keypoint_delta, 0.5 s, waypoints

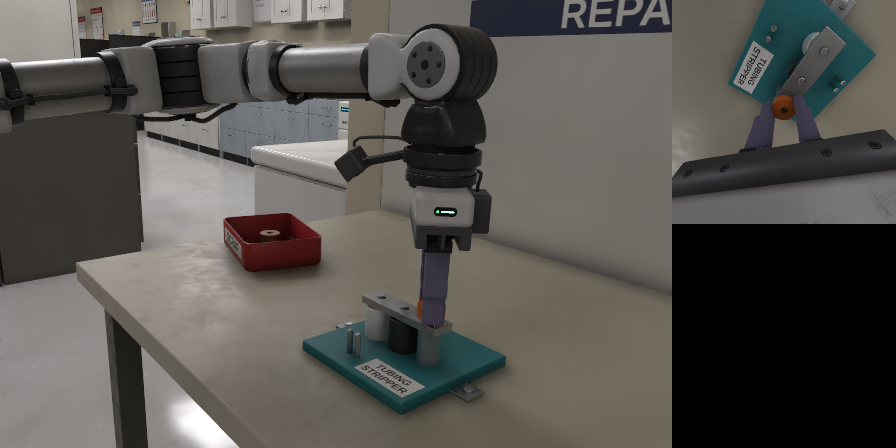R 98 220 522, 0 100 0, 8 0 100, 25. Camera 292, 1 26 97, 100 -2 0

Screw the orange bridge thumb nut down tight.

R500500500499500481501500519
